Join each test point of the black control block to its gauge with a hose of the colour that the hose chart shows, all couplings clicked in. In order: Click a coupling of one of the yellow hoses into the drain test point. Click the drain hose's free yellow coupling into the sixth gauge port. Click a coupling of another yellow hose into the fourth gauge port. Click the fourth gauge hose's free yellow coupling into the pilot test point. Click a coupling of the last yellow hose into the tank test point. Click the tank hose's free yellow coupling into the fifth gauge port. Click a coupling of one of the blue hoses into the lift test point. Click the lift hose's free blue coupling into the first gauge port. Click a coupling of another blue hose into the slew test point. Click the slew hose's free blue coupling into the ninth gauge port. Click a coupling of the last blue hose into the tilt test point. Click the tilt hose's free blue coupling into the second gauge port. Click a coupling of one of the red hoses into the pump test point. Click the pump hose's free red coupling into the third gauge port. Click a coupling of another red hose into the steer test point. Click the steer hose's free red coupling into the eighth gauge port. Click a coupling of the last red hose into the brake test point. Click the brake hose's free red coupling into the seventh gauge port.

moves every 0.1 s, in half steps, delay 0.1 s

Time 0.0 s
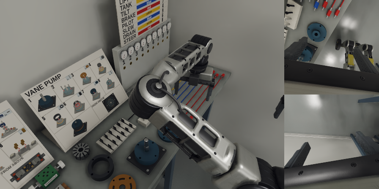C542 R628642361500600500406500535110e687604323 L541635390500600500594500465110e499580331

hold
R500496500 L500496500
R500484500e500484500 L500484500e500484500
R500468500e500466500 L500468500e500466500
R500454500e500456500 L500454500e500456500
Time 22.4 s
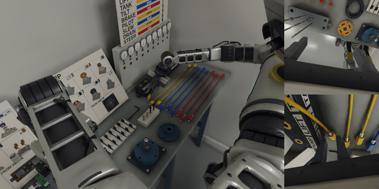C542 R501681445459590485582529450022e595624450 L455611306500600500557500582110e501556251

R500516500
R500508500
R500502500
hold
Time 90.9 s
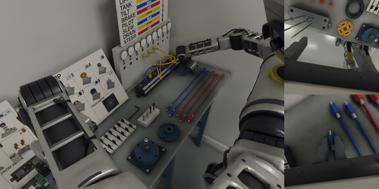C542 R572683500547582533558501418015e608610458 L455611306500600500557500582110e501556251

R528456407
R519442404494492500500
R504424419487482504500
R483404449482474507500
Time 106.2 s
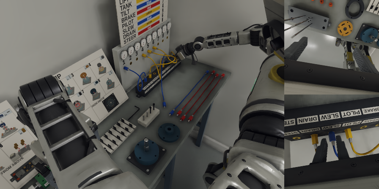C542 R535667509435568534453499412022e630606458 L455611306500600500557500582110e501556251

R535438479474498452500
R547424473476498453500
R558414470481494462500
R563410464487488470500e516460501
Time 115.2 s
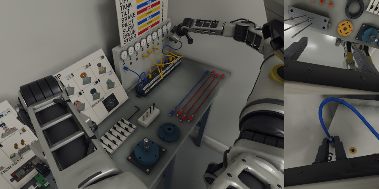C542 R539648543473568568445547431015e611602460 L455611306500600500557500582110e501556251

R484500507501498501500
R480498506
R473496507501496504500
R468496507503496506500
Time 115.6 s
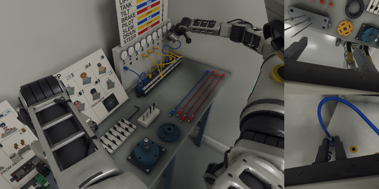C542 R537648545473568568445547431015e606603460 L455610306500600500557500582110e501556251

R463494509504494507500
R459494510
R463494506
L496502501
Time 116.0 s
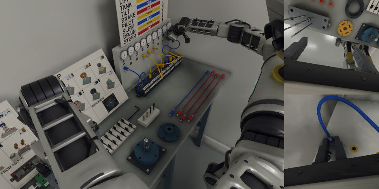C542 R536648545473568568445547431015e603603459 L456610306500600500557500582110e501556251

R475496503503496506500
R487498501503498503500
R497500500501498501500
R503500497500500500500 L499502501
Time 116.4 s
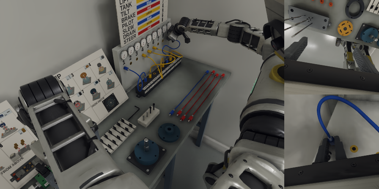C542 R536648545473568568445548431015e603603459 L455610306500600500557500582110e501556250

R503500497
R504500499 L499500501
hold
hold
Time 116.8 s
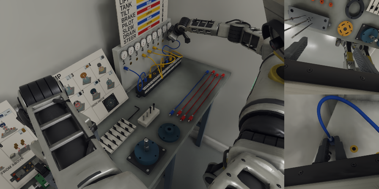C542 R536648545473568568445548431015e604603459 L455611306500600500557500582110e501556251

R503498497500500500510
R503492492500500500507
R507478479
R510464465499500499500e545478505 L501500499
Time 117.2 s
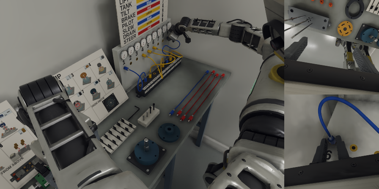C542 R537647544473568568445548431022e605603460 L455611306500600500557500582110e501556251

R520446443490500496500e551466508
R527434425480498492500
R528436409476492485500
R524450397473484479500
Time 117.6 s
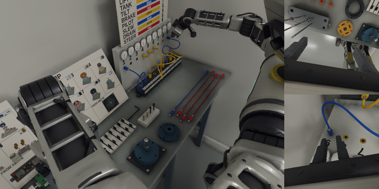C542 R542635531475575562448544426022e616596461 L455611306500600500557500582110e501556251

R519468390470474476500
R514482384472466475500
R511494381473462476500
R509498380472460477500
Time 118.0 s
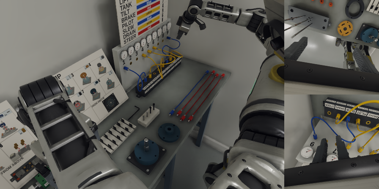C542 R545629506479589541472535410022e623592461 L455611306500600500557500582110e501556251

R505500378472456480500
R501500380472454483500e501492501
R494500381473452487500e496492501
R485498384475448492500
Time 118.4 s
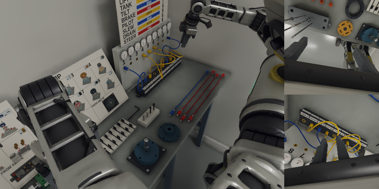C542 R546628481483597516507518402022e625591460 L455611306500600500557500582110e501556251

R477500387476448496500
R468500390477448500500
R460502393480446506500
R456504397483446511500
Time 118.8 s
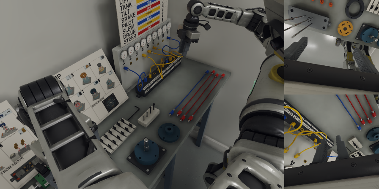C542 R541628456483598493544502410022e621591461 L455611306500600500557500582110e501556251

R456520400483452514500
R456536403482458518500e477522500
R463560410479466521500e493528499
R474578418477476523500e504540496
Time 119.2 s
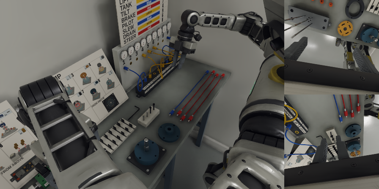C542 R531634435477594474573499431022e614595461 L455611306500600500557500582110e501556251

R486594432477486523500
R491602443477494520500
R494606452479498518500
R497606458482500516500
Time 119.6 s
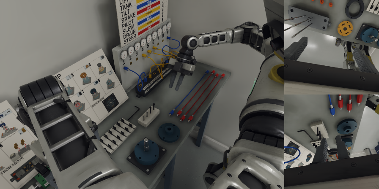C542 R528655420467583456579500439022e616605460 L455611306500600500557500582110e501556251

R498594473486502511500
R501574487492502506500
R501542496
hold
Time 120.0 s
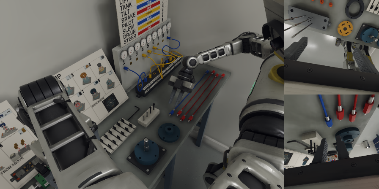C542 R528673415461576449579500439022e618615457 L455611306500600500557500582110e501556251

hold
R500500500
R500504500
R501524501
R503542503
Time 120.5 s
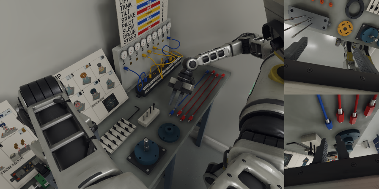C542 R528674415461577449579500439022e618616456 L455611306500600500557500582110e501556251

R501542501
R499534501503500500500
R500528500e493504499
R500522500500500500500
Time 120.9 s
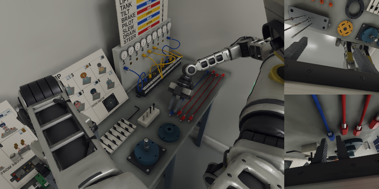C542 R528683415461577450579500439022e617619455 L455611306500600500557500582110e501556251

hold
hold
R500500500
hold
R500500500500500500478
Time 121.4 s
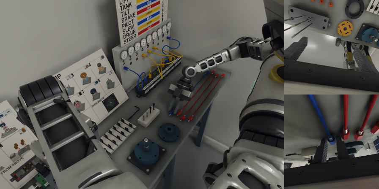C542 R528685415461577450579500439022e617620455 L455611306500600500557500582110e501556251

hold
hold
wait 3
R500470500503500500500
R501440504507498501500
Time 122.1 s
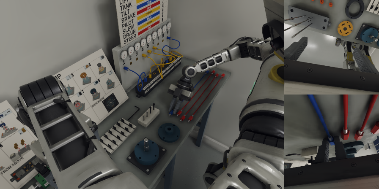C542 R528685415461577450579500439015e617620455 L455611306500600500557500582110e501556251

R506424523524492504500
R510426541542484508500
R513446561554480508500
R516472572558478507500
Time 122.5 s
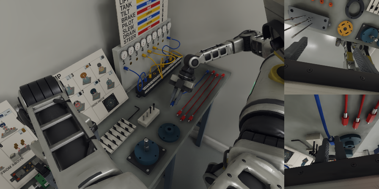C542 R529670419461584462582514445015e620612458 L455611306500600500557500582110e501556251

R517488579559476503500
R517492579559476500500
R510494578558476498500
R503494574558476496500
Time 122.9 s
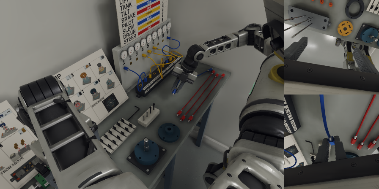C542 R533666436462592495589535471015e622606459 L455611306500600500557500582110e501556251

R490494569558476493500
R479496564558476490500e460496503
R469496560558478487500
R461496557559480486500
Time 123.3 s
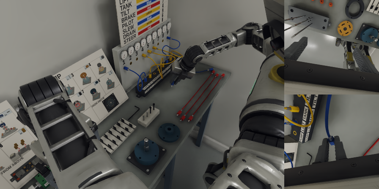C542 R531665451465589528593535505015e618605460 L455610306500600500557500582110e501556251

R454498555559480483500
R448498555555480481500
R448500561547484481500
R451500567538490484500
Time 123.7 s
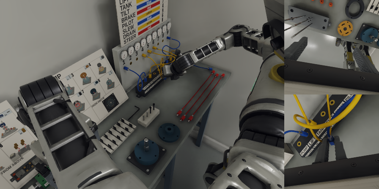C542 R521664464469575559594515531015e603607458 L455611306500600500557500582110e501556250

R461502565524494490500
R471502561513496496500
R475502557
R479502550
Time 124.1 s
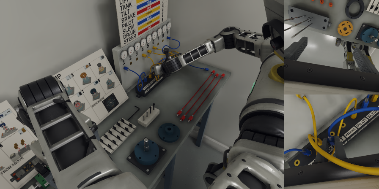C542 R512665478471564571593500538015e595607456 L455611306500600500557500582110e501556250

R487500530
hold
hold
hold
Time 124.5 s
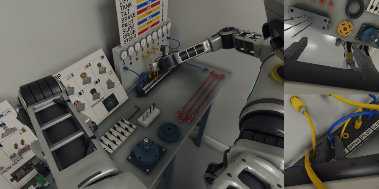C542 R510665485471564571593500538015e593607456 L455611306500600500557500582110e501556250

hold
hold
hold
hold
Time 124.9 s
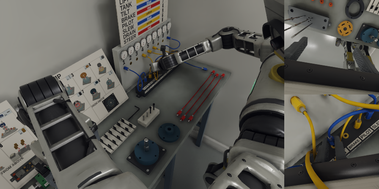C542 R510665485471564571593500538015e593607456 L455611306500600500557500582110e501556250

hold
hold
hold
hold
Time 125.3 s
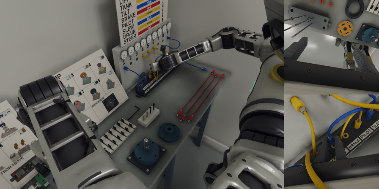C542 R510665485471564571593500538015e593607456 L455611306500600500557500582110e501556250

hold
hold
hold
hold
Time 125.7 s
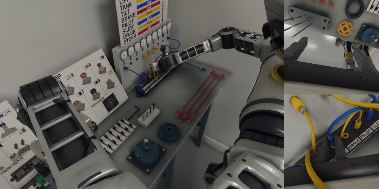C542 R510665485471564571593500538015e593607456 L455611306500600500557500582110e501556250

R500510500
R500518500501500499500
R500520500
R500520500
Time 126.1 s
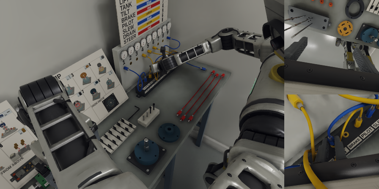C542 R510667485471563572593499538015e593608456 L455611306500600500557500582110e501556250

R501522499499500499500
R503524497497500497500
R506536497494500494500e494504497
R507544496491500494500
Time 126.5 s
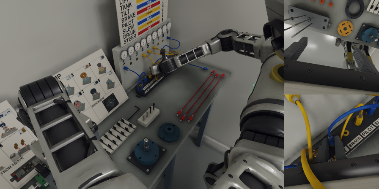C542 R510670485471563572593499538015e592610455 L455610306500600500557500582110e501556250

R508552494490500493500
R510558493489498492500
R511556494
R511548494
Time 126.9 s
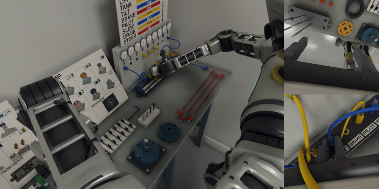C542 R510671485471563572593499538015e591610455 L456610305500600500557500582110e501556251

R507534496491500494500
R503518497494500497500
R500506500496500499500
R499496501500500500500
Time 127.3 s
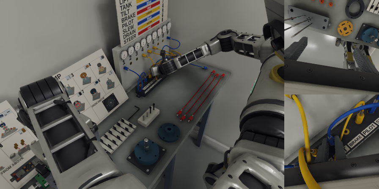C542 R510671485471563572593499538015e592610455 L455611306500600500557500582110e501556250

R499494501
hold
hold
hold
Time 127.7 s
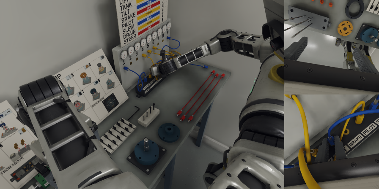C542 R510671485471563572593499538015e592610455 L455610306500600500557500582110e501556251

hold
hold
hold
hold
